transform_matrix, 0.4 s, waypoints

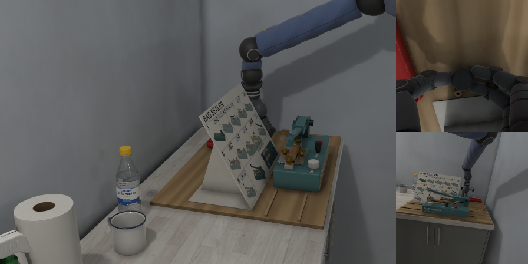R 914 -406 31, -3 0 -100, -100 -6 3, 29, tips 0 -28 158, 15 24 160, -15 24 160. Base. Camera 119 1112 657, 54 -78 -32, -83 -56 -3
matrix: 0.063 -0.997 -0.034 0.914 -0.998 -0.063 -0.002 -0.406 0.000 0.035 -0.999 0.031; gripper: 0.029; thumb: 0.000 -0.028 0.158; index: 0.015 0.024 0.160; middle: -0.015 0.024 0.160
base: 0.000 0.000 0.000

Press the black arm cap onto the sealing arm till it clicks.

matrix: 0.063 -0.997 -0.034 0.890 -0.998 -0.063 -0.002 -0.414 0.000 0.034 -0.999 0.100; gripper: 0.014; thumb: 0.000 -0.019 0.155; index: 0.015 0.017 0.157; middle: -0.015 0.017 0.157
